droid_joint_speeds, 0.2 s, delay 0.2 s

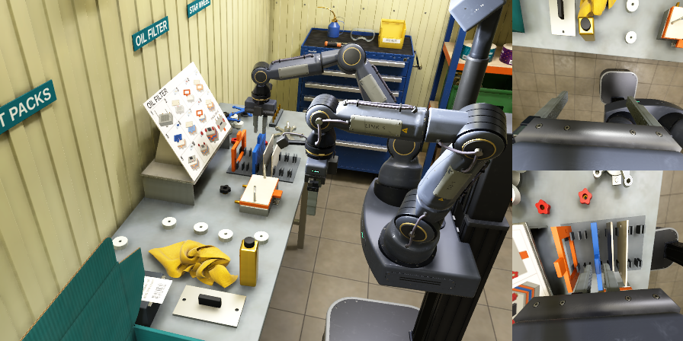R joints 11 39 13 65 -28 78 -80, 575 -300 157, 0 1 -100, -100 8 0, 21. L joints -22 -5 -14 100 -21 88 5, 341 280 291, 0 0 -100, -6 -100 0, 110. Torso joints 511. Base. Camera 337 1165 918, 14 -83 -54, -98 -18 2

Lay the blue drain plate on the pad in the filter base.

[0.01, 0.04, -0.02, 0.07, -0.03, -0.10, 0.03, 0.81, 0.00, 0.00, 0.00, 0.00, 0.00, 0.00, 0.00, 0.00, 0.000, 0.000, 0.000, 0.00]
